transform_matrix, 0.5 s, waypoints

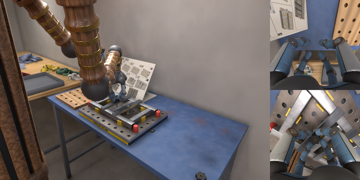R 521 101 963, 0 0 -100, -6 -100 0, 35, tips 0 -27 178, 25 -10 178, 10 27 178, -28 7 180. L 681 512 1057, 0 0 -100, -71 -71 0, 42, tips 0 31 179, 31 0 179, 0 -30 179, -31 0 179. Base. Camera -163 -664 1454, 69 61 -39, 67 -74 1
right matrix: 0.998 -0.058 -0.003 0.521 -0.058 -0.998 -0.003 0.101 -0.003 0.004 -1.000 0.963; gripper: 0.035; thumb: 0.000 -0.027 0.178; index: 0.025 -0.010 0.178; middle: 0.010 0.027 0.178; ring: -0.028 0.007 0.180
left matrix: 0.707 -0.707 0.003 0.681 -0.707 -0.707 -0.004 0.512 0.005 0.001 -1.000 1.057; gripper: 0.042; thumb: 0.000 0.031 0.179; index: 0.031 0.000 0.179; middle: 0.000 -0.030 0.179; ring: -0.031 0.000 0.179
base: 0.000 0.000 0.000

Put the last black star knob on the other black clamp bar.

right matrix: 0.998 0.063 -0.001 0.515 0.063 -0.998 -0.003 0.074 -0.001 0.003 -1.000 0.996; gripper: 0.053; thumb: 0.000 -0.037 0.178; index: 0.037 -0.002 0.179; middle: 0.002 0.037 0.179; ring: -0.038 0.003 0.179
left matrix: 0.708 -0.707 0.002 0.680 -0.707 -0.708 -0.001 0.512 0.002 -0.001 -1.000 1.057
